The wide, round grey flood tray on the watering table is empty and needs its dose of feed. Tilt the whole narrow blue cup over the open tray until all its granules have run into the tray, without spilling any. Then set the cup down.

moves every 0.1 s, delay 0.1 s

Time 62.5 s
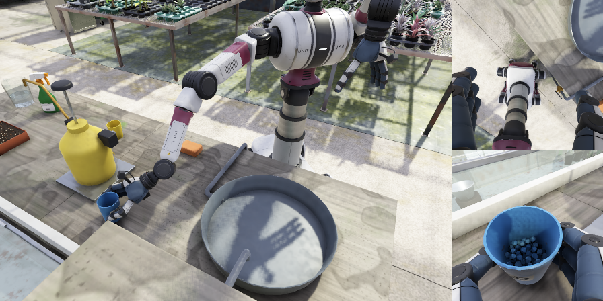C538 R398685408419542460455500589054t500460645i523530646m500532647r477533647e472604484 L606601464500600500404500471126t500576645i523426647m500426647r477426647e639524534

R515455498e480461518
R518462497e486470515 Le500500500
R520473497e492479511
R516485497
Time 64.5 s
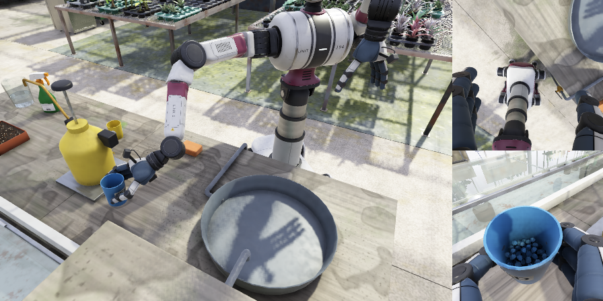C538 R408665407419542460455500589054t500460645i523530646m500532647r477533647e465589490 L606601464500600500404500471126t500576645i523426647m500426647r477426647e639524534

hold
hold
hold
hold
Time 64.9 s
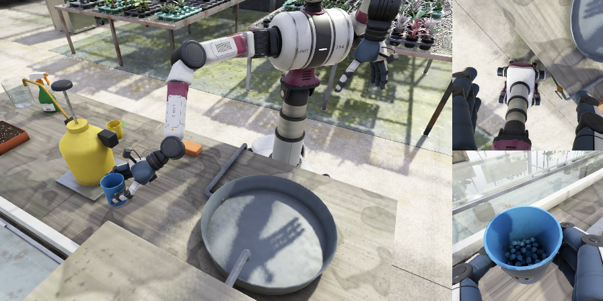C538 R408665407419542460455500589054t500460645i523530646m500532647r477533647e465589490 L606601464500600500404500471126t500576645i523426647m500426647r477426647e639524534

hold
hold
hold
hold
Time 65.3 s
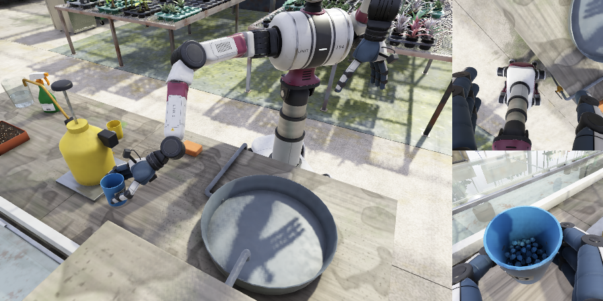C538 R408665407419542460455500589054t500460645i523530646m500532647r477533647e465589490 L606601464500600500404500471126t500576645i523426647m500426647r477426647e639524534

hold
hold
hold
hold
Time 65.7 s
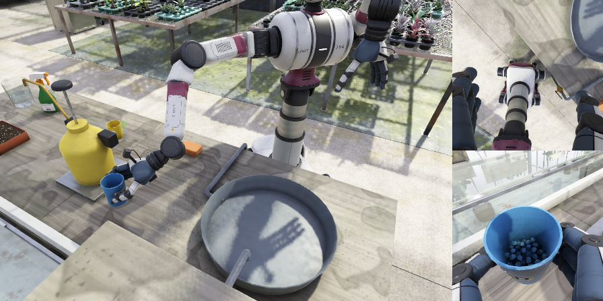C538 R408665407419542460455500589054t500460645i523530646m500532647r477533647e465589490 L606601464500600500404500471126t500576645i523426647m500426647r477426647e639524534

hold
hold
hold
hold
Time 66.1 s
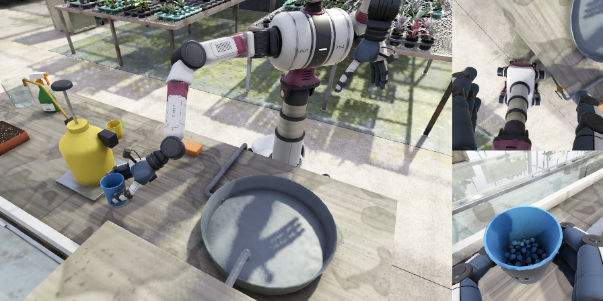C538 R408665407419542460455500589054t500460645i523530646m500532647r477533647e465589490 L606601464500600500404500471126t500576645i523426647m500426647r477426647e639524534

hold
hold
hold
hold
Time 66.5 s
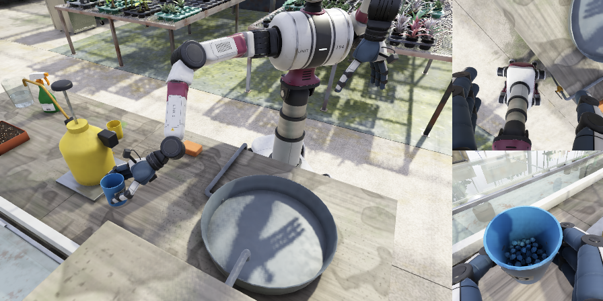C538 R408665407419542460455500589054t500460645i523530646m500532647r477533647e465589490 L606601464500600500404500471126t500576645i523426647m500426647r477426647e639524534

hold
R512500498
R526500497
R541499494
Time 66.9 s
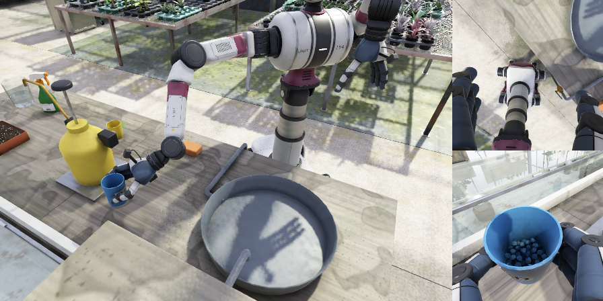C538 R411665406419542459455500589054t500460645i523530646m500532647r477533647e466588489 L606601464500600500404500471126t500576645i523426647m500426647r477426647e639524534

R550499493500500499500e511493489
R554500493499500497500e511493490
R553500493499500494500e511491491
R553499492499500492500e512491490
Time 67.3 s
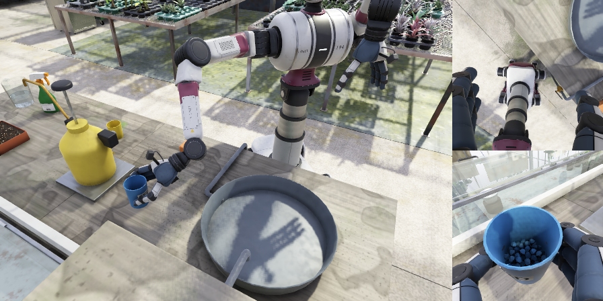C538 R432665404420544459455502589054t500460645i523530646m500532647r477533647e471585485 L606601464500600500404500472126t500576645i523426647m500426647r477426647e639524534

R554499493499500491500e511491492
R554499493498499491500e512492491
R553499493498499491500e512494491
R553499493498499488500e510496492
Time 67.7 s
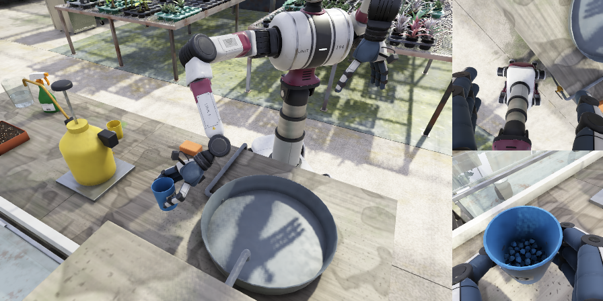C538 R454665401426553457455510589054t500460645i523530646m500532647r477533647e476581481 L606601464500600500404500471126t500576645i523426647m500426647r477426647e639524534

R553499493497499485500e508496494
R552499492496499483500e505493498
R552499493496499481500e503495499
R552499493496499480500e502497499
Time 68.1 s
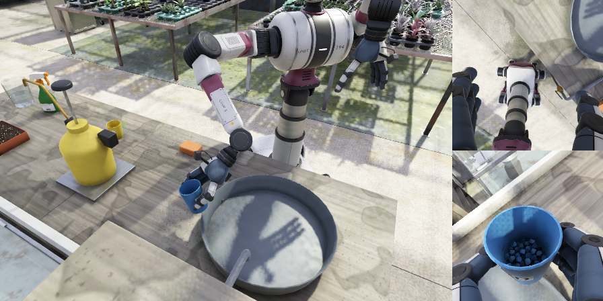C538 R477665398440565454458523588054t500460645i523530646m500532647r477533647e479579479 L606601464500600500404500471126t500576645i523426647m500426647r477426647e639524534

R552499493496498480500e502498499
R552499493496498480500e503499498
R552499494496498480500e502502498
R550499494496499480500
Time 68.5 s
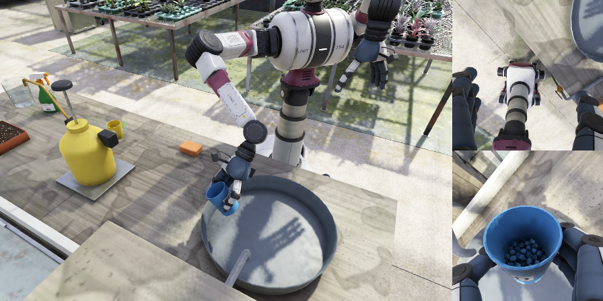C538 R503665395464578448466541585054t500460645i523530646m500532647r477533647e480579478 L606601464500600500404500471126t500576645i523426647m500426647r477426647e639524534

R547500494496499480500
R541500494496498480500
R534501495496498480500
R526501497496498480500e488512506
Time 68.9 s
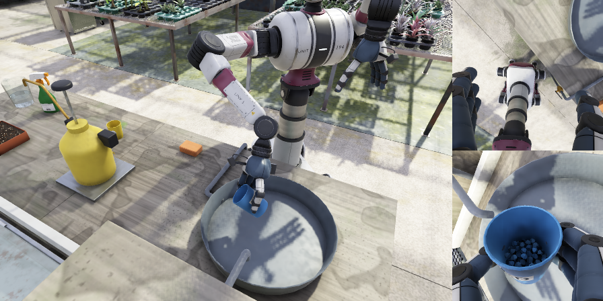C538 R519665393485582444477552582054t500460645i523530646m500532647r477533647e481580478 L606601464500600500404500471126t500576645i523426647m500426647r477426647e639524534

R521501498496498480500
R516502498495499480500
R513503498495499480500
R510503499496498481500
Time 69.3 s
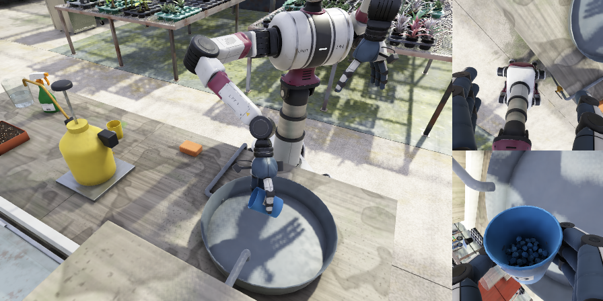C538 R530666392512578439494562578054t500460645i523530646m500532647r477533647e475585481 L606601464500600500404500471126t500576645i523426647m500426647r477426647e639524534

R508503499496498480500
R506503499496499480500
R505503500495499480500
R503504500495498481500
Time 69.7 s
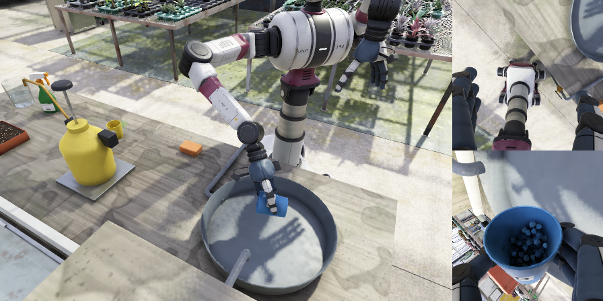C538 R533667392535568435511566575054t500460645i523530646m500532647r477533647e470591485 L606601464500600500404500471126t500576645i523426647m500426647r477426647e639524534

R502504500496498481500
R503504499496499480500
R504503499496499480500
R503504500496498480500
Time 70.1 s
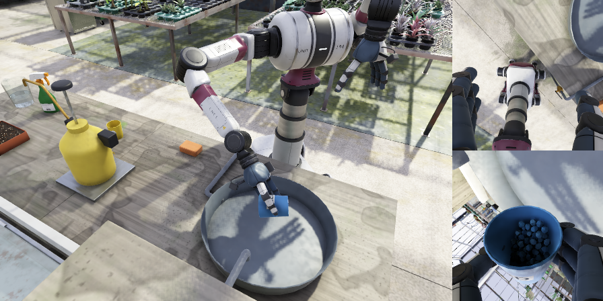C538 R535668391551554433526564572054t500460645i523530646m500532647r477533647e467599488 L606601464500600500404500471126t500576645i523426647m500426647r477426647e639524534

R502503500495499480500
R501503500495499481500
R499502500496499481500
R500501500497499484500
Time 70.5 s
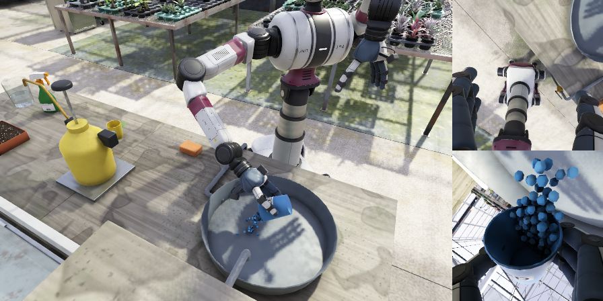C538 R536669391566531432545557569054t500460645i523530646m500532647r477533647e466607490 L606601464500600500404500471126t500576645i523426647m500426647r477426647e639524534

R500502500497499489500
hold
R500500500499500498500
hold
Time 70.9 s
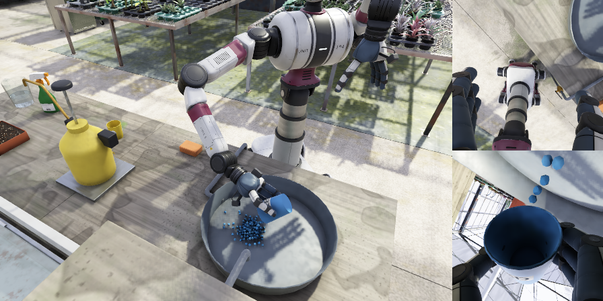C538 R536669391569522431550554568054t500460645i523530646m500532647r477533647e467609489 L606601464500600500404500471126t500576645i523426647m500426647r477426647e639524534

hold
hold
R500500501501500505500
R500499501502501510500
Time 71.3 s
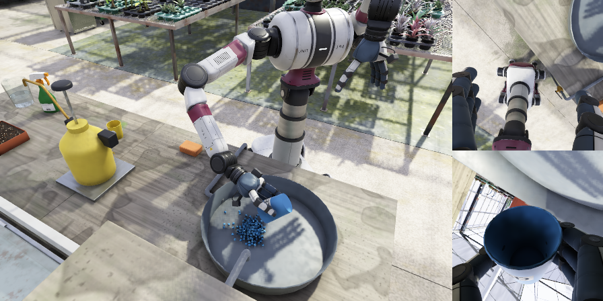C538 R536669391569524431549555568054t500460645i523530646m500532647r477533647e467609489 L606601464500600500404500471126t500576645i523426647m500426647r477426647e639524534

R500497500503501515500
R500497500504501518500
R499497500505501519500
R498497500505501520500
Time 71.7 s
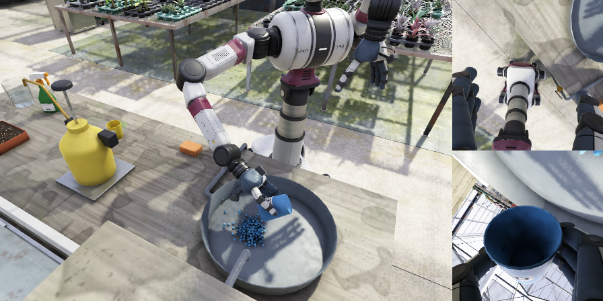C538 R536669391561540432537561570054t500460645i523530646m500532647r477533647e466603490 L606601464500600500404500471126t500576645i523426647m500426647r477426647e639524534

R498496500504501520500
R497496500504501519500
R496497501504502519500
R497496501504502520500
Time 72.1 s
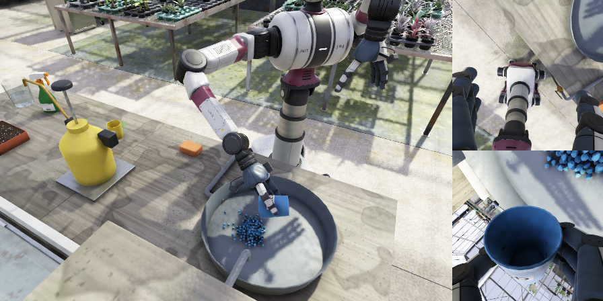C538 R534668391546559434520566573054t500460645i523530646m500532647r477533647e468593487 L606601464500600500404500471126t500576645i523426647m500426647r477426647e639524534

R496497501505501520500
R496496500505501519500
R494497501505502519500e513486490
R492497501504502520500
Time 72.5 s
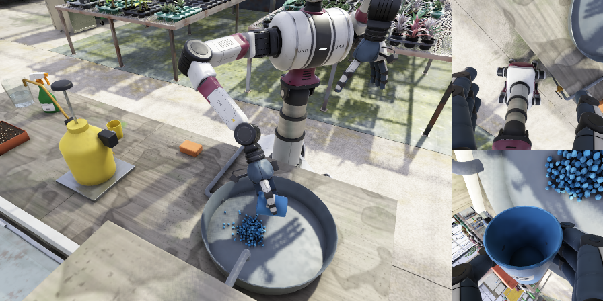C538 R532666392526573437503565576054t500460645i523530646m500532647r477533647e473585483 L606601464500600500404500471126t500576645i523426647m500426647r477426647e639524534

R489497501504501520500
R487497501504501520500
R484498502504501519500
R480498503504502519500
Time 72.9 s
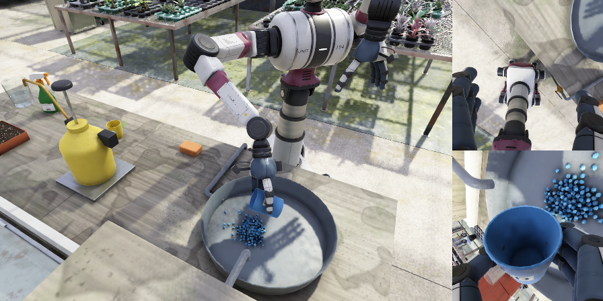C538 R525665393500581441484558580054t500460645i523530646m500532647r477533647e479580479 L606601464500600500404500471126t500576645i523426647m500426647r477426647e639524534

R475499503505502519500e511492494
R470499504505501520500e508494496
R462500505504501520500e503496499
R456500506504502520500e500497501
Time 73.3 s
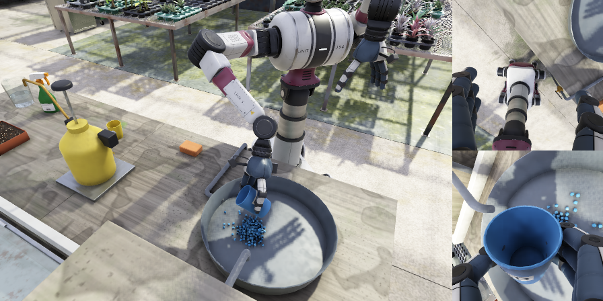C538 R512665394475581446471547583054t500460645i523530646m500532647r477533647e482577478 L606601464500600500404500472126t500576645i523426647m500426647r477426647e639524534

R451500506504502520500
R449500506504501519500
R448501506504501519500
R448501507504502520500e498502501
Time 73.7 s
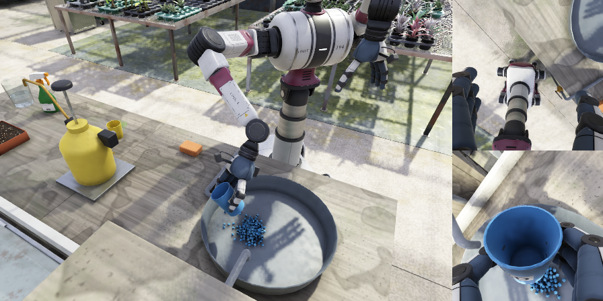C538 R493665396455575451462534586054t500460645i523530646m500532647r477533647e481576479 L606601464500600500404500471126t500576645i523426647m500426647r477426647e639524534

R449501507504502520500e498505500
R448501507504502519500e498505500
R446501507503501518500e497504501
R446501508503501516500e494506503
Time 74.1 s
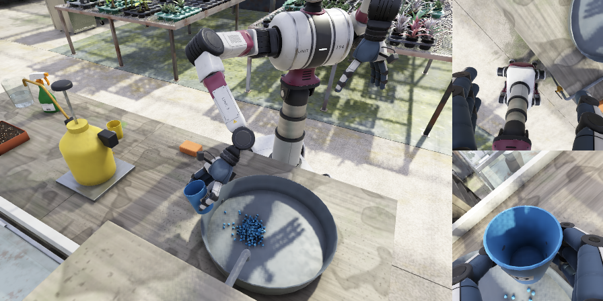C538 R470665399435562456457518588054t500460645i523530646m500532647r477533647e480578479 L606601464500600500404500471126t500576645i523426647m500426647r477426647e639524534

R446501508503501513500e491509504
R445501507502501511500e488508508
R445501507502501510500e488509508
R445501508502501509500
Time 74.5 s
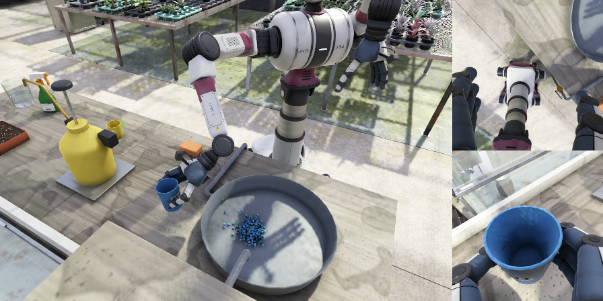C538 R446665402424550458455507589054t500460645i523530646m500532647r477533647e475581482 L606601464500600500404500471126t500576645i523426647m500426647r477426647e639524534

R445500508501500508500
R445500508501500506500e487509510
R445500508e484511513
R445502508500500501500e486512511
